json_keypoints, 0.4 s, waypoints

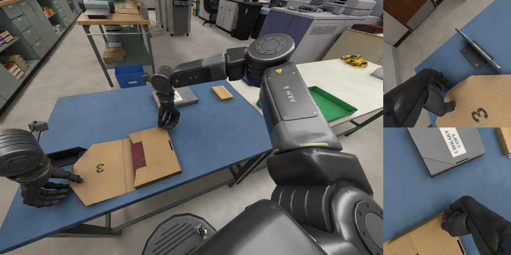R 522 -137 48, -22 54 -81, 31 -75 -58, 5, tips 15 37 125, 21 57 125, 4 57 125, -13 57 122, -27 59 109. L 422 214 30, -4 -36 -93, -13 -92 36, 38, tips 15 -20 124, 21 -73 125, 4 -73 125, -12 -74 122, -28 -76 109. Base. Camera 126 -40 492, 55 -36 -75, -49 -87 6
{"right": {"points": [548.5, -202.4, 145.2, 518.1, -128.2, 55.1, 525.8, -146.6, 40.7], "thumb": [15.4, 37.1, 124.7], "index": [21.1, 56.8, 125.4], "middle": [3.9, 56.7, 125.3], "ring": [-12.6, 57.1, 121.7], "little": [-27.3, 59.2, 109.1]}, "left": {"points": [427.2, 256.8, 141.7, 418.3, 187.0, 40.3, 425.6, 240.4, 19.4], "thumb": [14.8, -20.5, 124.4], "index": [21.2, -73.3, 125.1], "middle": [4.2, -73.2, 125.4], "ring": [-12.3, -73.8, 121.9], "little": [-27.9, -75.9, 109.3]}, "base": [0.0, 0.0, 0.000]}

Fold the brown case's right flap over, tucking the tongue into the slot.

{"right": {"points": [547.1, -203.9, 137.9, 514.8, -126.3, 50.6, 525.1, -151.4, 30.9], "thumb": [15.3, 37.3, 124.7], "index": [21.2, 65.6, 128.2], "middle": [3.5, 66.2, 129.3], "little": [-27.4, 59.1, 109.1]}, "left": {"points": [429.0, 260.5, 135.9, 419.7, 187.7, 36.6, 427.0, 240.7, 14.0], "thumb": [15.3, -20.7, 124.7], "index": [21.1, -73.4, 125.0], "middle": [4.2, -73.3, 125.4], "ring": [-12.3, -73.2, 121.9], "little": [-27.9, -76.5, 109.3]}}
